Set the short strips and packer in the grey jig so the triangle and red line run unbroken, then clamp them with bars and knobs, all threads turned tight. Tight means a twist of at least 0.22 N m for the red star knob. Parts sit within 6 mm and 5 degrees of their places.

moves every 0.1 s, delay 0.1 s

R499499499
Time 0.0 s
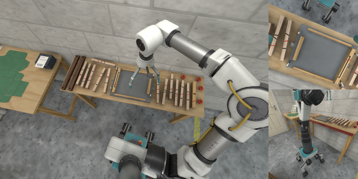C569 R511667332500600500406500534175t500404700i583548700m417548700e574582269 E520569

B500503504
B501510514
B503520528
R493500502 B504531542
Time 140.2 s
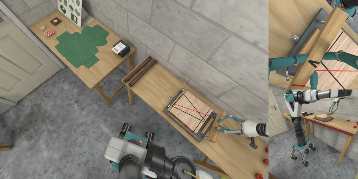C569 R630713270467593517430464562034t500481700i522514700m478514700e628652172 E520569

R489531506e501505501
R494520502e500501500
hold
hold
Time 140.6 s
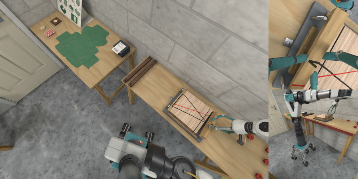C569 R628722272467593517434464566034t500481700i522514700m478514700e628653173 E520569

hold
hold
R496502502502501499500
R494505504503502498500
R493508504
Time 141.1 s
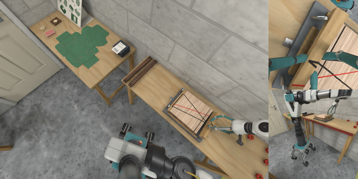C569 R627723272467593519435463566034t500481700i522514700m478514700e627653172 E520569

R494509503
R496508503
R498507503
R500503503
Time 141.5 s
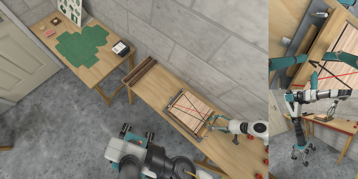C569 R626726273468593521435463567034t500481700i522514700m478514700e627653172 E520569

R501501503500500499500
R500500502501500498500
R498502499503500497500
R496503497504500497500
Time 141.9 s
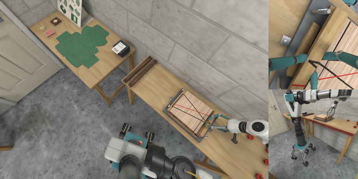C569 R627727274470593521435464566034t500481700i523513700m479514700e627653172 E520569

R495504497504500497500
R496503498503501497500
R496502498
hold
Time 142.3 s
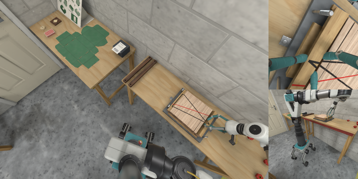C569 R626729274473593525433463565034t500481700i522514700m478514700e626652169 E520569

R498500499
hold
hold
R499499499
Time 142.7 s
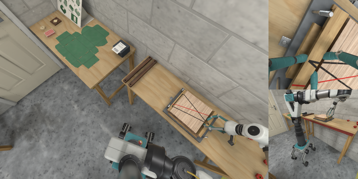C569 R626730274473593526434463565034t500482700i522514700m478514700e626652169 E520569

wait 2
Rt500516495i499499500m500499500
Rt500499500i500500501m500500501
Ri501499500m499499500
Rt500497500i501498499m499498499
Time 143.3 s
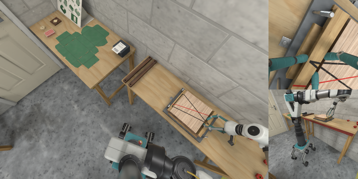C569 R626730274473593525434463565038t500481700i523517701m478517701e626652169 E520569

R499497500t500498500i502499499m498499499
R499496500t500498500i503500500m497500500
R498493500t500491500i506501500m494501500
R497489500t500492500i506501500m495500500
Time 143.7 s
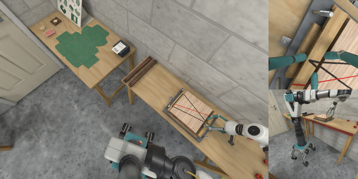C569 R626729274474593525434463565042t500477700i526516700m475517700e626652169 E520569

R497479501t500496499i503501499m498499499
R495470504i499499500m501498500
R483470516499499499500i496498500m503498500e508505513
R468477530498499498500i496498500e516509529
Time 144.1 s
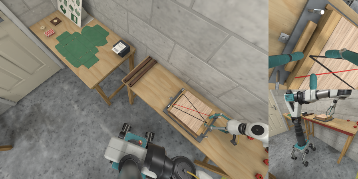C569 R624721276474593525433464565048t500471699i528516700m473515700e626652170 E520569

R456487541497499497500
R451493546497500496500
R450497547497500496500
R449498547497500497500
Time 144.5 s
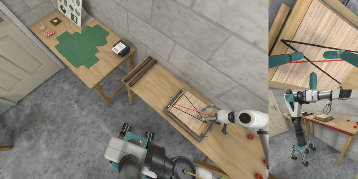C569 R611718289477595522432468566046t500471699i526515699m474515700e632655182 E520569

R449499548497500497500i499500500
R449499547497500497500e511510575
R450498547497500496500e506506577
R450498547497500496500
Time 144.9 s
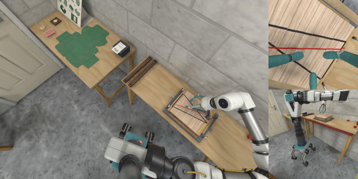C569 R592718308482597517430475567045t500471699i525515699m474515700e640660215 E520569

R450498547497500496500
R450499548498500497500
R450498547498500497500
R450499547497500497500
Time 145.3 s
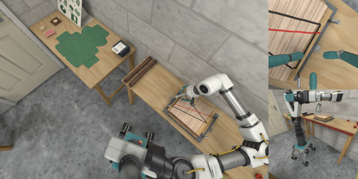C569 R577718322485598514429480568045t500471699i525515699m474515700e638661237 E520569

R450498547497500496500
R449499547497500496500e468496568
R449498547498500497500e463494565
R450499546498500497500
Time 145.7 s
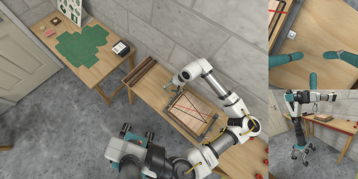C569 R561718338489599509429486569045t500471699i525515699m474515700e628661264 E520569

R451498547498499497500
R450499547498499496500e449502555
R450498547498500496500
R449499546498500496500
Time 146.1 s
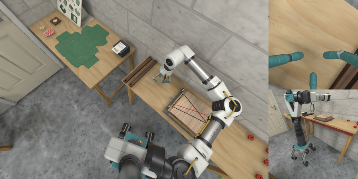C569 R544718355493600506428491568045t500471699i525515699m474515700e612659285 E520569

R450499547498500497500
R451500546498500497500
R453504545498500497500
R456511541498500497500
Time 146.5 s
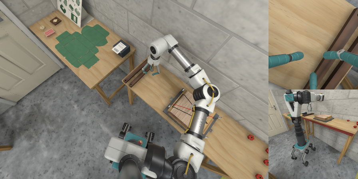C569 R525719373498600501427498569045t500471699i525515699m474515700e584657305 E520569

R467524530499500497500
R480535518
R492538508
R498534502
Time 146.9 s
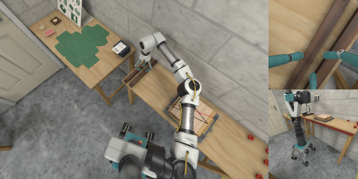C569 R518727381500600499427501569045t500471699i525515699m474515700e571659309 E520569

R499522500
hold
hold
hold
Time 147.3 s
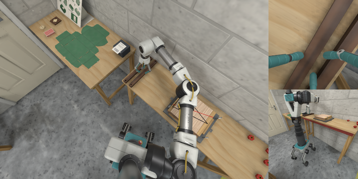C569 R517735382500600500427500569045t500471699i525515699m474515700e570664309 E520569

R499501499t500497500i502501500m498501499
R499504499
R499508498i502501500
R499510499
R499511499
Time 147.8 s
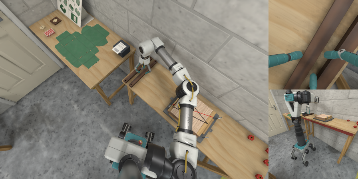C569 R517736382500600500427500569050t500468699i527516699m473516699e570664309 E520569

R499511499
hold
R499503499
hold
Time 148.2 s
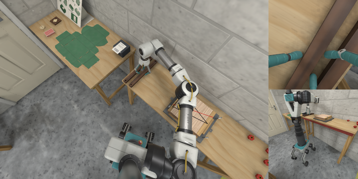C569 R517741381500600500427500569050t500468699i527516699m472516699e570667309 E520569

hold
hold
Rt500512500i498498500m502499500
Rt500517499
Rt500517498i498499500
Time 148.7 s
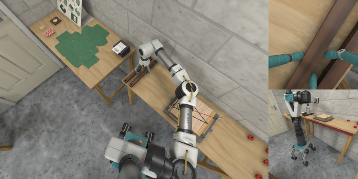C569 R517741381500600500427500569045t500475699i526515699m473516699e570667309 E520569

Rt500519497i498498500m502497501
Rt500520496i497494500m504494501
Rt500522495i496489499m505489500
Rt500521494i495483498m506483498
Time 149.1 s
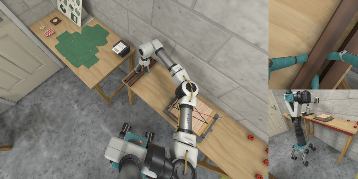C569 R517741382500600500427500569043t500483700i526520700m474520701e570667309 E520569

Ri494478496m507478496
Ri493474494m507474494
hold
hold
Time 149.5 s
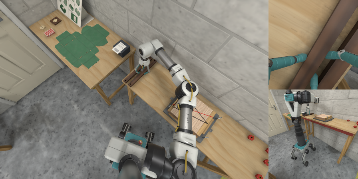C569 R517740382500600500427500569041t500478702i526515699m474515700e570667309 E520569

hold
R498488497
R495474495
R488457488
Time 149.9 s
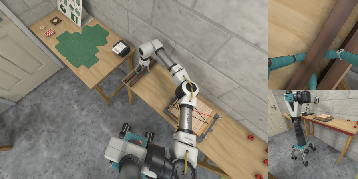C569 R517739381500600500427500569041t500477702i526514699m474514700e570666309 E520569

R482448480
R482443473500498500500
R488446469500495500500
R510460465500489500500
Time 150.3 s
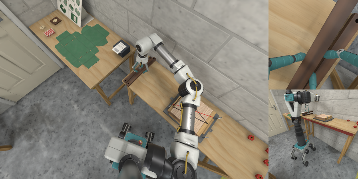C569 R512719373500600501426500567041t500477702i526513699m474514700e574656309 E520569

R532476463500482500500
R550490462499478499500
R556496463499476499500
R556499463499476499500
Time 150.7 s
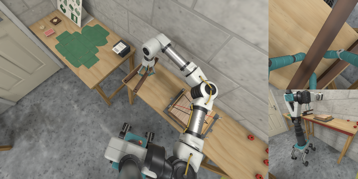C569 R526713360500600501412500547041t500477702i526513699m474514700e592654301 E520569

R556499463499476499500
R556499464500476499500
R556498464500476499500
R555498464500476499500
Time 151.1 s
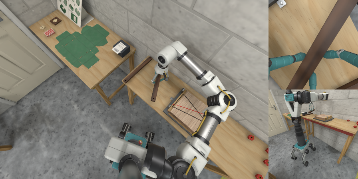C569 R544713349501600502403500523041t500477702i526513699m474514700e606656291 E520569

R555499464499477499500
R556499464499477499500
R556499464499476499500
R556498464500476499500
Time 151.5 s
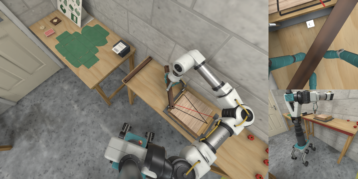C569 R564713337501600502400501495041t500477702i526513699m474514700e621657275 E520569

R556498464500476498500
R556498464499476498500
R556498464499476498500
R556498464499476499500
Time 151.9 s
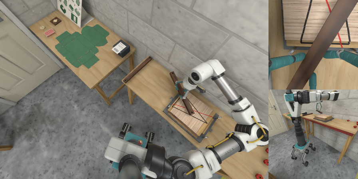C569 R584713325502600502406502466041t500477702i526513699m474514700e633658255 E520569

R556498464500476499500
R556498464500476499500
R554499465500477498500
R544501471499481498500
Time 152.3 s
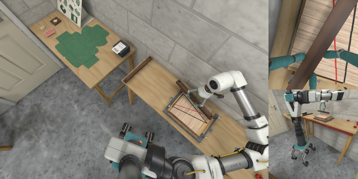C569 R604713312501600503420503440041t500477702i526513699m474514700e639658234 E520569

R533503478499486498500
R518503488500491499500
R507501495500496499500
hold
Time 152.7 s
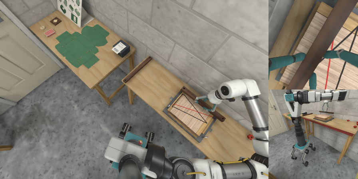C569 R615715305502600503431504428041t500477702i526513699m474514700e640658220 E520569

hold
hold
hold
R500499501503500498500
R502499503505500497500
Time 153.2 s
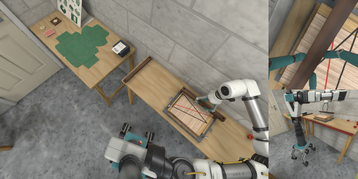C569 R615715306503600503431504428041t500477702i526513699m474514700e640658220 E520569

R504499505
R506500507
R505501507501500499500
R504502506
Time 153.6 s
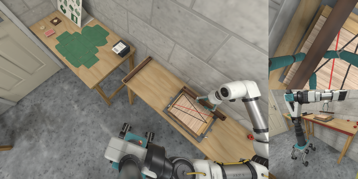C569 R617715308505600507431509428041t500477702i526513699m474514700e640659220 E520569

R501502502e500497498
R500502501
R499502500
R499502500
